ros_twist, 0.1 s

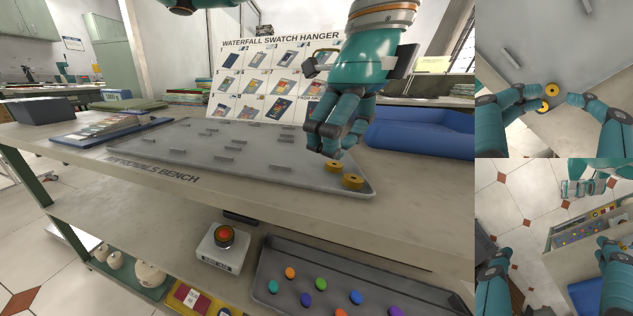R 286 -240 256, 0 -1 -100, 0 100 -1, 126, tips 0 -75 146, 12 74 147, -12 74 147. L 428 95 35, 0 0 -100, 96 -27 0, 32, tips 0 26 130, 12 -24 131, -12 -23 131. Base. Camera 161 61 138, 66 60 -45, 67 -74 0

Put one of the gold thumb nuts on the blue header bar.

right_twist: {linear: {x: 0.000, y: 0.000, z: 0.000}, angular: {x: 0.00, y: 0.00, z: 0.00}}
right_gripper: {position: 0.126}
right_thumb: {thumb_x: 0.000, thumb_y: 0.000, thumb_z: 0.000}
right_index: {index_x: 0.000, index_y: 0.000, index_z: 0.000}
right_middle: {middle_x: 0.000, middle_y: 0.000, middle_z: 0.000}
left_twist: {linear: {x: -0.007, y: -0.008, z: -0.041}, angular: {x: 0.00, y: 0.00, z: 0.00}}
left_gripper: {position: 0.032}
left_thumb: {thumb_x: 0.000, thumb_y: 0.000, thumb_z: 0.000}
left_index: {index_x: 0.000, index_y: 0.000, index_z: 0.000}
left_middle: {middle_x: 0.000, middle_y: 0.000, middle_z: 0.000}
cmd_vel: {linear: {x: 0.000, y: 0.000}, angular: {z: 0.00}}
